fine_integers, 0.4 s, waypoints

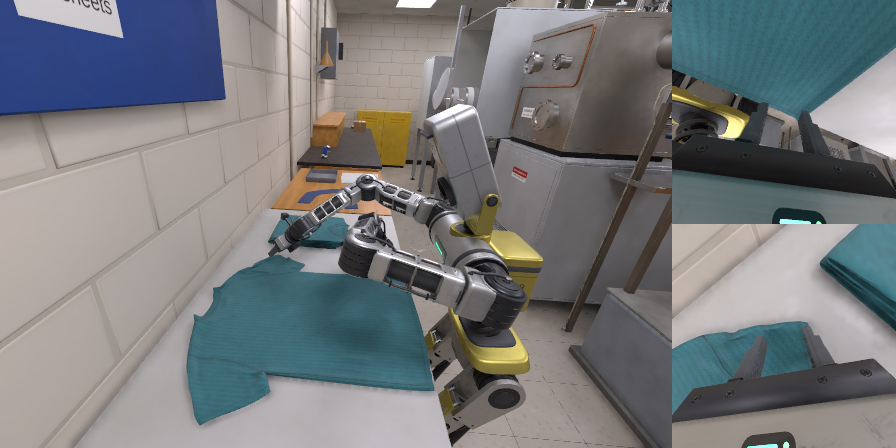R 647 -291 901, 58 -35 -73, -51 -86 0, 51. L 219 -148 931, -40 -13 -91, 30 -95 0, 43. Base. Camera 365 760 1501, 4 -91 -41, -100 -6 4
64739,-29142,90131,26550,-7360,10438,5090,21904,-14847,93069,29673,4619,-6603,4327,0,0,0

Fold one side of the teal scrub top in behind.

64725,-30171,88899,26552,-7341,10449,5090,19351,-18020,91278,29594,4235,-7251,4327,-24,-1,0
